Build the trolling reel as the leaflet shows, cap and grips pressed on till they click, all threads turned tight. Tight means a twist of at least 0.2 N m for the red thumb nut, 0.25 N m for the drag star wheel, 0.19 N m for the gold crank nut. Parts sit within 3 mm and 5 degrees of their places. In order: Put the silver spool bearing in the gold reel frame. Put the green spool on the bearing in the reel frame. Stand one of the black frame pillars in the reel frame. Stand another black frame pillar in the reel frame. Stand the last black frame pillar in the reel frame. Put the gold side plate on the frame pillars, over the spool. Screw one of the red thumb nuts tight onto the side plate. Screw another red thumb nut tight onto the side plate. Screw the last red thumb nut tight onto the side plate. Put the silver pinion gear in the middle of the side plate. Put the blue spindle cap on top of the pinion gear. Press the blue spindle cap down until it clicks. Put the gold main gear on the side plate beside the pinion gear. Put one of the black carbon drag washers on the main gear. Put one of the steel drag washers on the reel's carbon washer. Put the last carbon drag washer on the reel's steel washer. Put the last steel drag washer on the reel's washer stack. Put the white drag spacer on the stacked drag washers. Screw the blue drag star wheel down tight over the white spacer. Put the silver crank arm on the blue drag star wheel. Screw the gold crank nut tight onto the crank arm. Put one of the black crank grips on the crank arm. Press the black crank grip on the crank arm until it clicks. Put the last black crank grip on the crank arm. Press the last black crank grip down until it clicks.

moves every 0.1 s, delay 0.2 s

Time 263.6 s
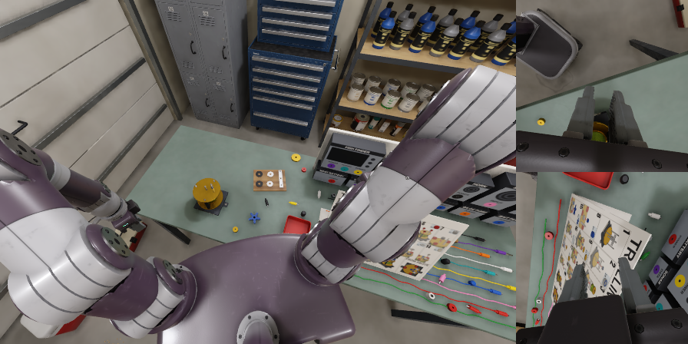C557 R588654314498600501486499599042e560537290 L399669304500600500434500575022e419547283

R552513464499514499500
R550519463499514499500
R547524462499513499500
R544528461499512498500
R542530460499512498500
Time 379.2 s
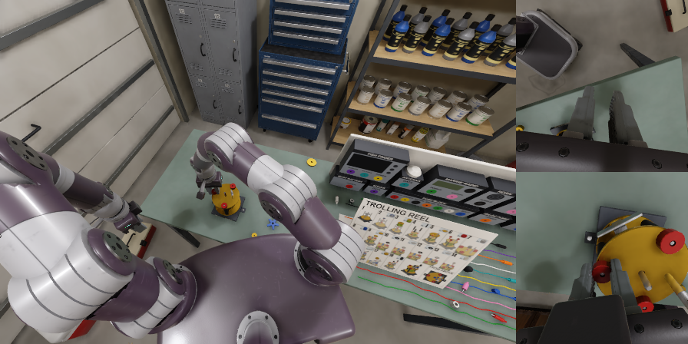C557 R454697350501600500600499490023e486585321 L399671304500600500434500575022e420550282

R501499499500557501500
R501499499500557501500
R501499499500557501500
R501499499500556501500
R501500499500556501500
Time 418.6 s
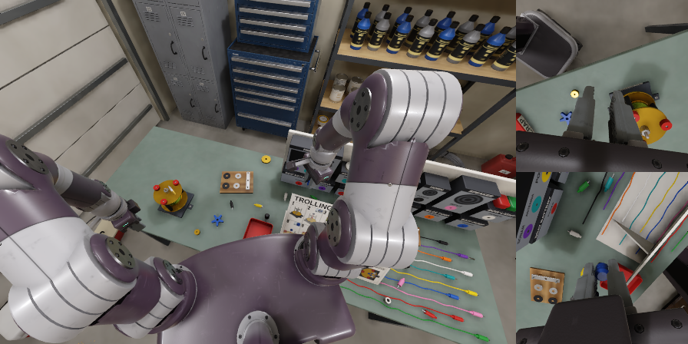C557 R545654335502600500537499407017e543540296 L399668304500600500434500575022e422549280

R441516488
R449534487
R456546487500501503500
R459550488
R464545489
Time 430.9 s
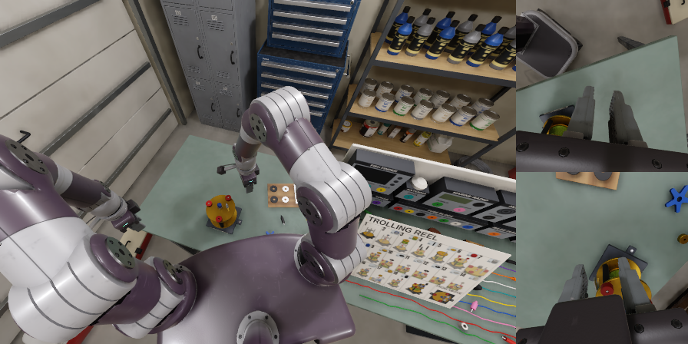C557 R494679348499600499532499405041e511560317 L399668304500600500434500575022e422549280

R556521530501502499504
R556522530501502499500
R556521530501502499504
R556521530501502499500
R555521530501502499504
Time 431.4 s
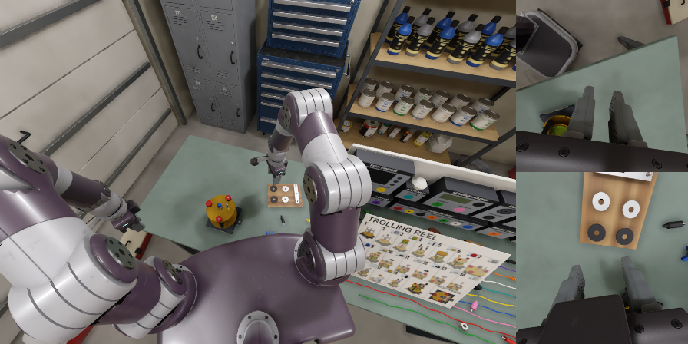C557 R523691364499600499529500404053e528570331 L399668304500600500434500575022e422549280

R555520530501502499500
R555520530501502499504
R555521530501502499500
R556521530501502499504
R555521530501502499500
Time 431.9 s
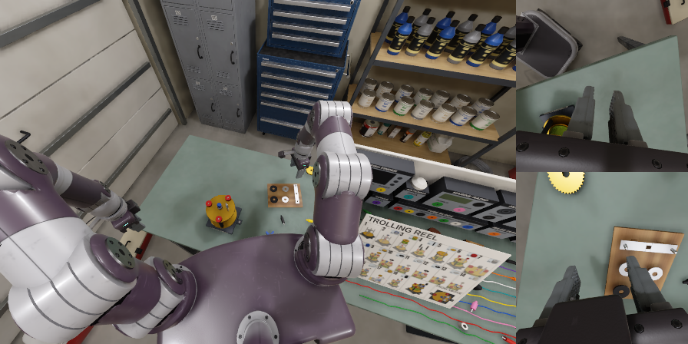C557 R554703381499600499525500403061e550588342 L399668304500600500434500575022e422549280

R547521526501502499500
R535521518
R521516510
R508508503
R502502500501500499503
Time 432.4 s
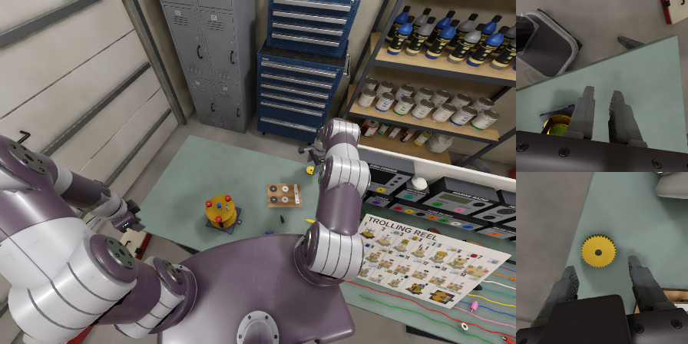C557 R574713392499600499523499403065e561605345 L399668303500600500434500575022e421549279

hold
R500499499
hold
hold
R498510500
R497521500
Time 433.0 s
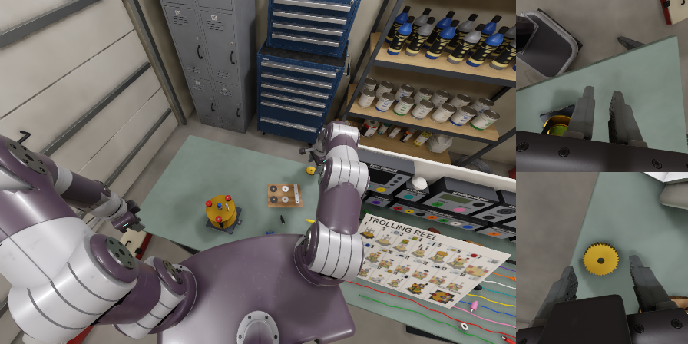C557 R576714393500600500523500403068e562608345 L399668304500600500434500575022e422549280

R497524500
R498519500
R499510499
hold
R500499498
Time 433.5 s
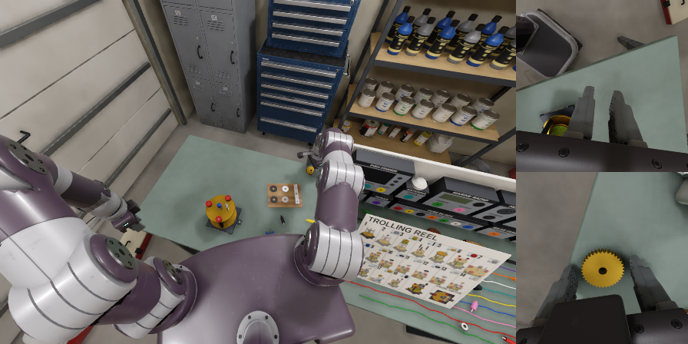C557 R575723393500600500523500403068e562617345 L399668304500600500434500575022e422549279

hold
hold
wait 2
R499499499
hold
hold
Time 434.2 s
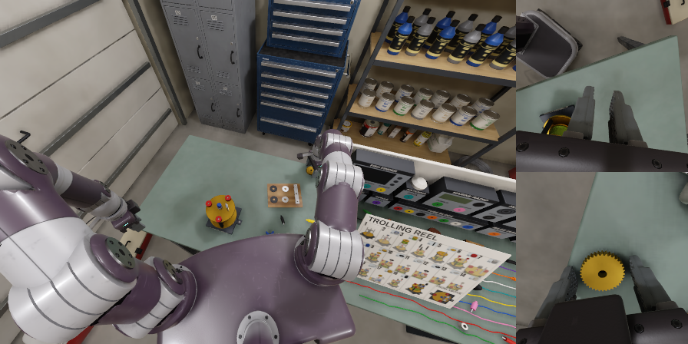C557 R575724393500600500523500403068e562618345 L399668304500600500434500575022e422549279

hold
R500499499500500500460
R500499499500500500460
R500499499500500500460
R500498499500500500490
R499491498500500500490
R496478496500500500490
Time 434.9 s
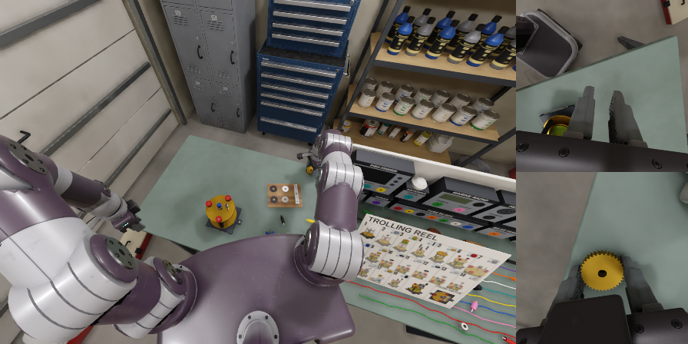C557 R575724393500600500523500403050e562618345 L399668304500600500434500575022e422549280

R485468490501501500500
R469465479500502500500
R457467471499503500500
R450471467499503500500
R449474466499503501500
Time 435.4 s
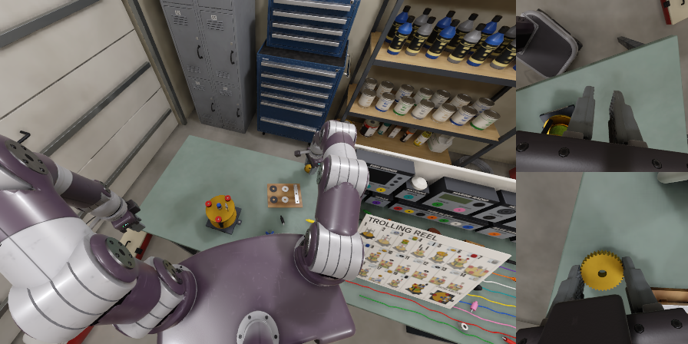C557 R568714389500600501521501402050e557602345 L399668303500600500434500575022e421549279

R449476466499503501500
R449476465499503501500
R450476465500502501500
R450475465500502501500
R449475465499503501500
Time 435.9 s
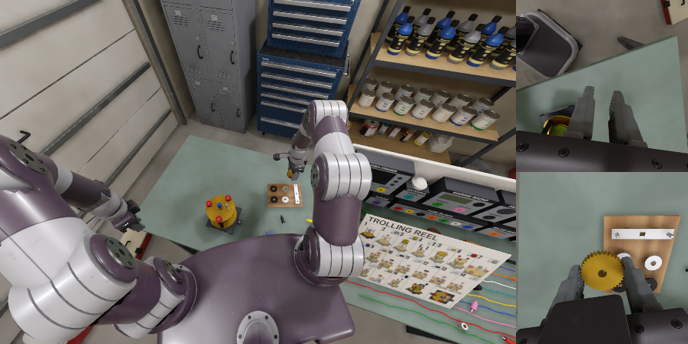C557 R541700372501600500516500401050e541581338 L399668304500600500434500575022e422549280

R449476466499503501500
R449476466499503501500
R449476466499503501500
R449475465499503501500
R450475465499503501500
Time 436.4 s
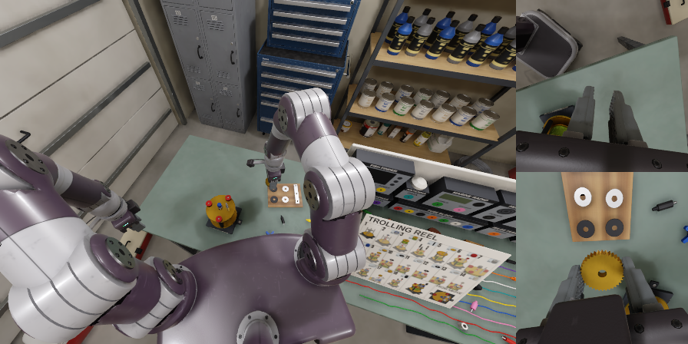C557 R514687355501600501511501401050e523566326 L399668304500600500434500575022e422549280

R450476465499503501500
R449476466499503501500
R449477466499503501500
R455482469499502501500
R464491475499502501500
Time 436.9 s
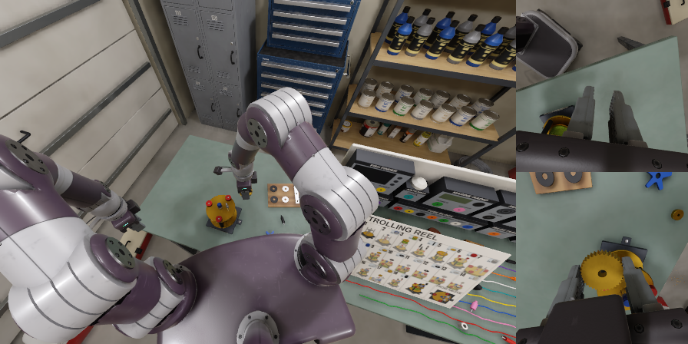C557 R487675337501600501505501400050e509557310 L399668304500600500434500575022e422549280

R477496484
R490498493
hold
hold
R501499499
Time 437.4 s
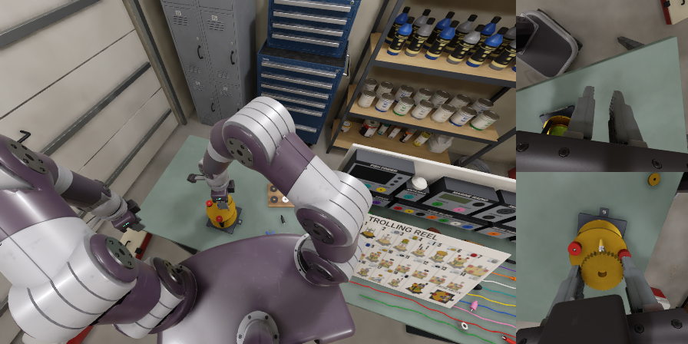C557 R471670327500600500502500400050e502555303 L399668304500600500434500575022e423549280

hold
hold
R502499499
hold
hold
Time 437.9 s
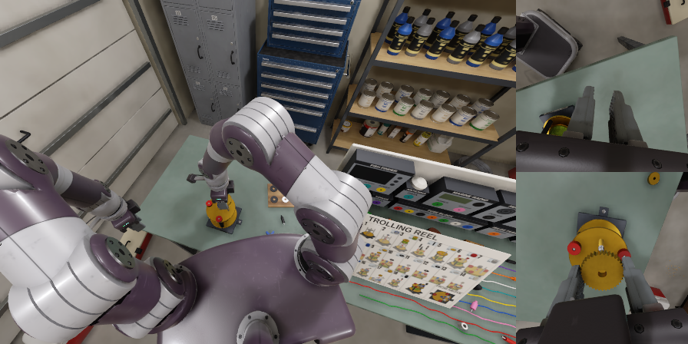C557 R471670327500600500502500400050e502556302 L399668304500600500434500575022e422549280

hold
R502507499
R503516499
R502519499
R501516500
R502509499
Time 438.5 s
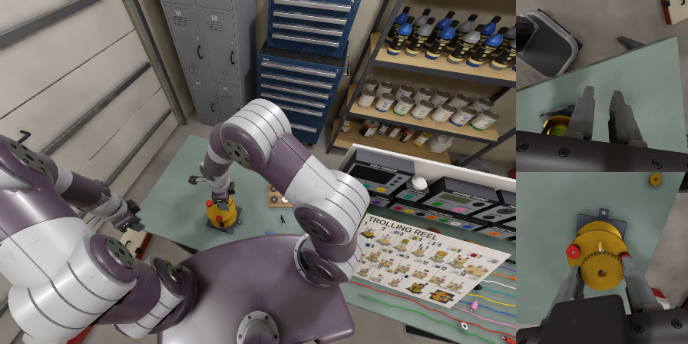C557 R471674327500600500502500400050e500558304 L399668304500600500434500575022e422549280

R502502499
hold
hold
hold
hold
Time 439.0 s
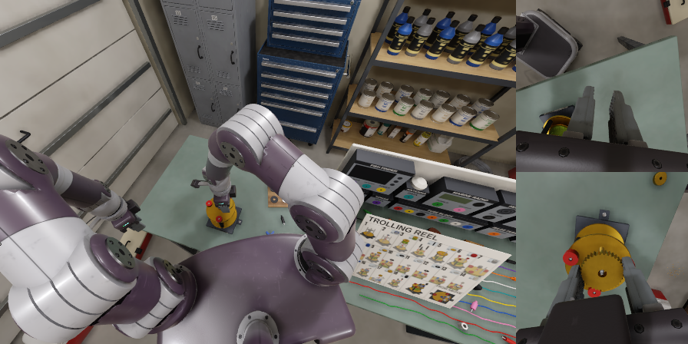C557 R471679327500600500502500400050e499561305 L399668304500600500434500575022e422549280

hold
R502499500
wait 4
R501500498
R501504498
R501508499
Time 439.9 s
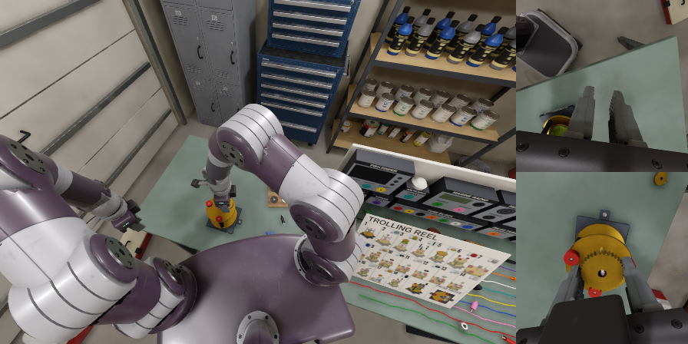C557 R471679327500600500502500400050e499561306 L399668304500600500434500575022e422549280

R502506499
R502502499
hold
hold
hold
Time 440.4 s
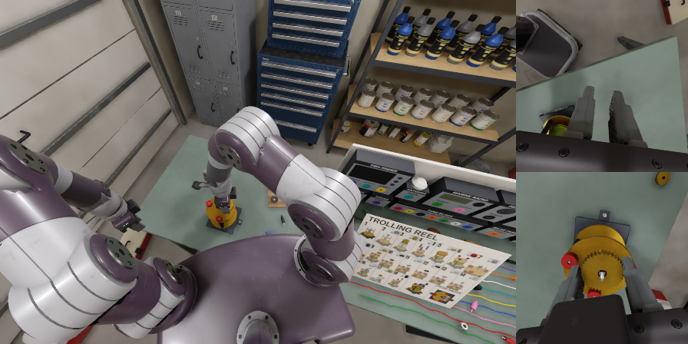C557 R472682327500600500502500400050e498563306 L399668304500600500434500575022e422549280

hold
R502508499
R501517499
R502523499
R502524499
R502519499
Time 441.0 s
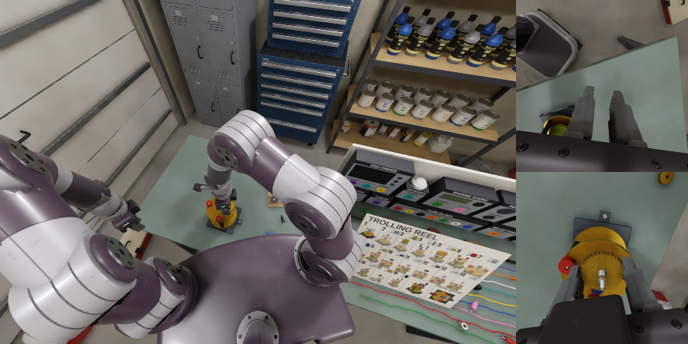C557 R471687327500600500502500400050e496566308 L399668304500600500434500575022e422549280

R501513499
R501506499
hold
hold
R502500499501500500510
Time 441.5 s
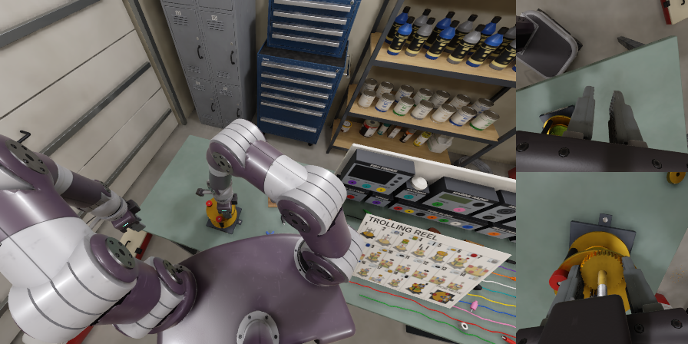C557 R471695327500600500502500400050e493573310 L399668304500600500434500575022e422549280

R502500499501500500507
hold
hold
R501497500
R501486500
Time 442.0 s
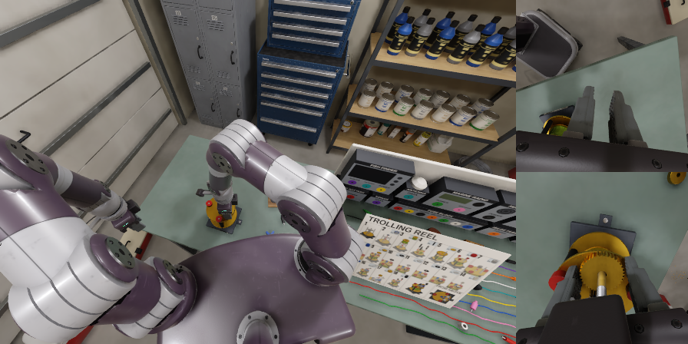C557 R472695327500600501502501400057e493573310 L399668304500600500434500575022e422549280

R501473499
R503458500
R508451502500497500500
R523466509499491500500
R537490516499485500500
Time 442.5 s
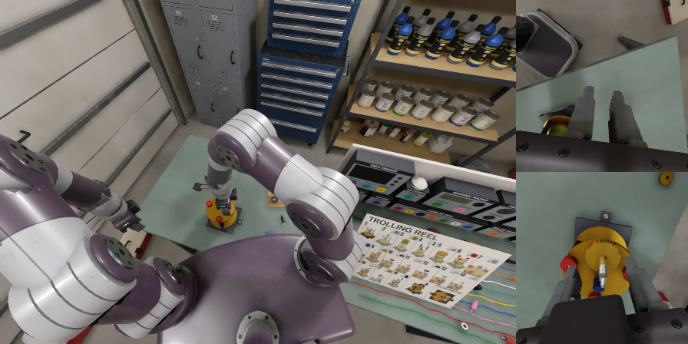C557 R472682328500600501503501400057e497565307 L399668304500600500434500575022e422549280

R544513521500483499500
R545527522501482499497
R545534521501482499500
R546535520500482499500
R546535520501481499500
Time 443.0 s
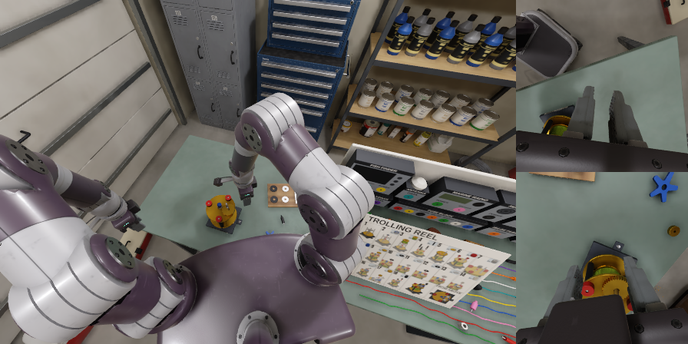C557 R491684336499600500530500405054e508561313 L399668304500600500434500575022e422549280

R547535520501481500500
R546534520501482500500
R543534519501483499500
R533531514501487499500
R522525508501492499500
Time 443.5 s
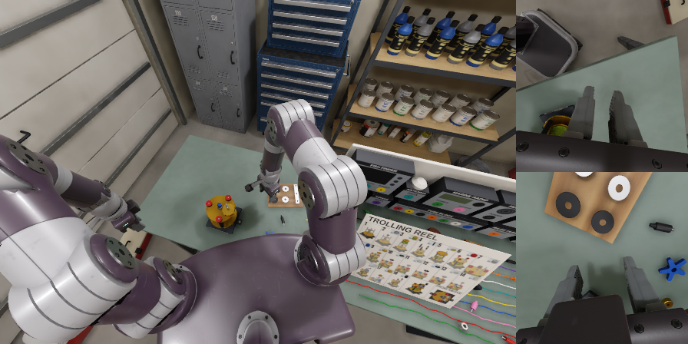C557 R515702347499600499560500420054e520575329 L399668304500600500434500575022e422549280

R511514503
R504504500501499500500
R501500499
hold
hold
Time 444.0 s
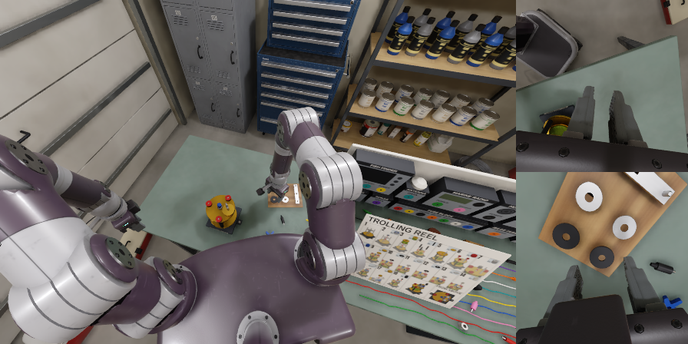C557 R522711350500600500568500427054e526585335 L399668304500600500434500575022e422549280

R500511500
R499522500
R500523499
R500518499
R501510499
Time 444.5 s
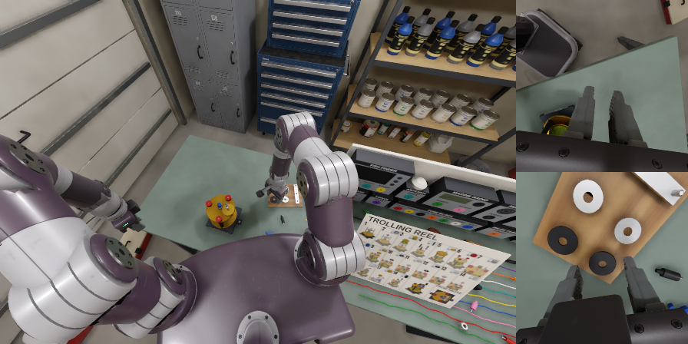C557 R522717350500600500568500427054e526590337 L399668304500600500434500575022e422549280

R501503499
hold
hold
R500499499500500500460
R500499499500500500460
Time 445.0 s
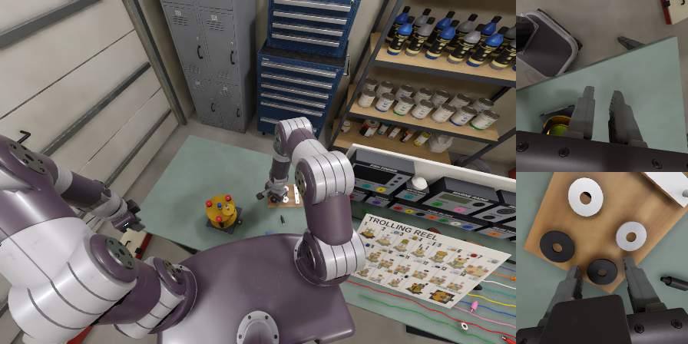C557 R522721350500600500568500427054e525595338 L399668304500600500434500575022e422549280

R501499499500500500460
hold
R500497500
R499487499
R495474497500502500500
R484463491500508500500
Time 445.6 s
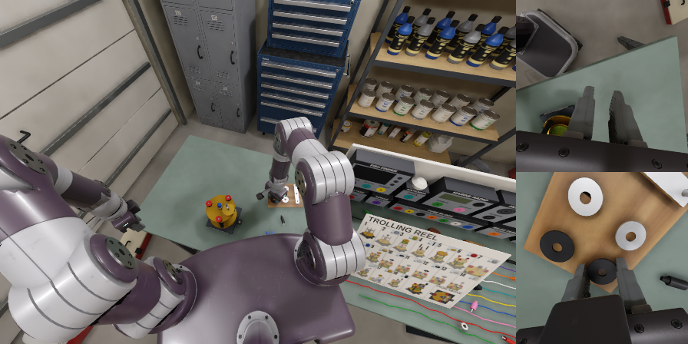C557 R522721350500600500568500427036e525595338 L399668304500600500434500575022e422549280

R472457485499514500500
R463457481499519500500
R459458480499521500500
R458459479499522501500
R458460479499522501500
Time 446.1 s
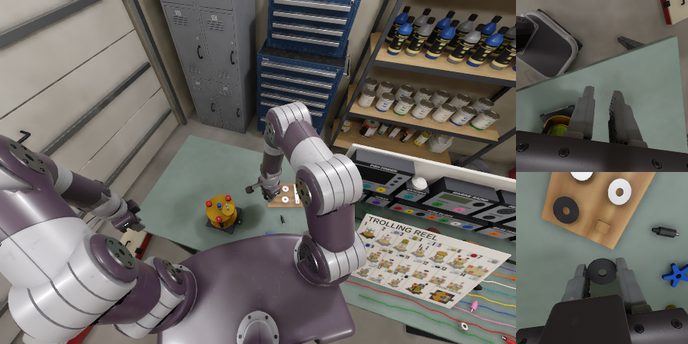C557 R511702345500600501553501415036e517577330 L399668304500600500434500575022e422549280

R458460479499522501500
R458461479499522501500
R456464477499523501500
R456470477499523501500
R462483481499519501500
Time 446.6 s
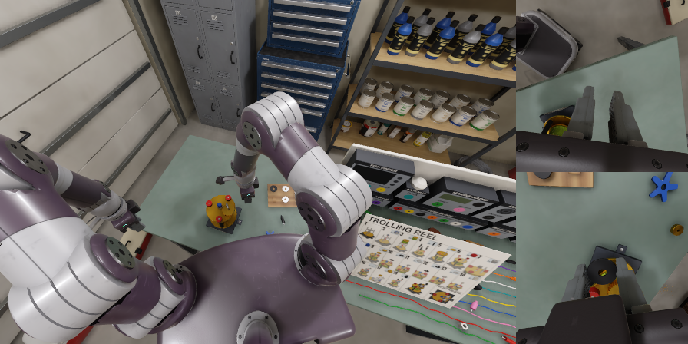C557 R489681335500600501516501401036e507560312 L399668304500600500434500575022e422549280

R471496486499515501500
R485502492499509501500
R496501497
hold
R501499499
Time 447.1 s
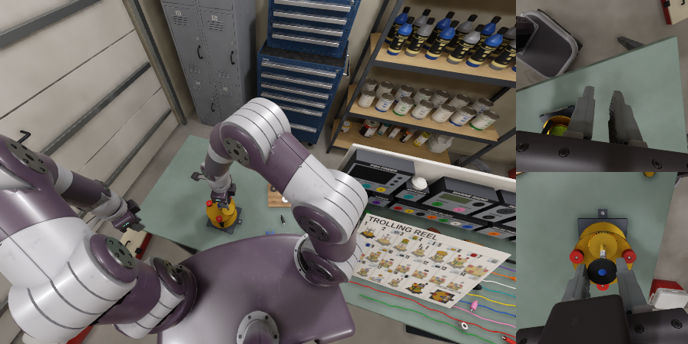C557 R472673328500600500485500401036e501557304 L399668304500600500434500575022e423549280

R501500499
R501504499
R502508498
R502513499
R502515499
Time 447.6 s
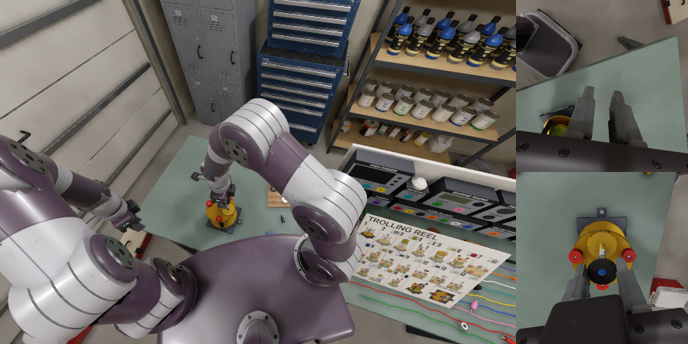C557 R471674328500600500485500401036e500558304 L399668304500600500434500575022e422549280

R502509499
hold
hold
hold
hold
R501500499
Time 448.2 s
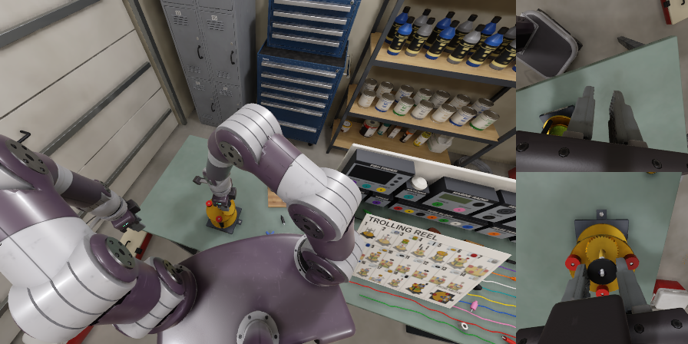C557 R471680327500600500485500401036e498561306 L399668304500600500434500575022e422549280

R502502499
R502506499
R501509500
R501506500
hold
hold
